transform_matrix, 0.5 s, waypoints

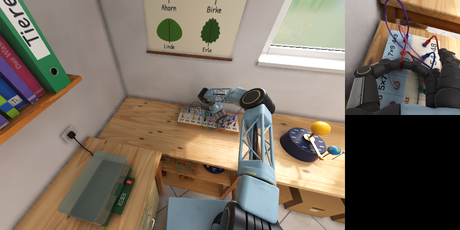R 873 -189 71, -8 -70 -71, -100 3 8, 0, tips 0 -16 157, 30 98 175, 0 6 159, -30 100 174. Base. Camera 21 207 931, 70 4 -72, 5 -100 0
matrix: 0.035 -0.996 -0.077 0.873 -0.711 0.029 -0.703 -0.189 0.703 0.079 -0.707 0.071; gripper: 0.000; thumb: 0.000 -0.016 0.157; index: 0.030 0.098 0.175; middle: 0.000 0.006 0.159; ring: -0.030 0.100 0.174
base: 0.000 0.000 0.000

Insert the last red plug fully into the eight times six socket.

matrix: 0.039 -0.996 -0.076 0.872 -0.705 0.027 -0.709 -0.168 0.708 0.081 -0.701 0.106; gripper: 0.034; thumb: 0.000 -0.029 0.159; index: 0.030 0.125 0.157; middle: 0.000 0.028 0.160; ring: -0.030 0.125 0.156
base: 0.000 0.000 -0.001
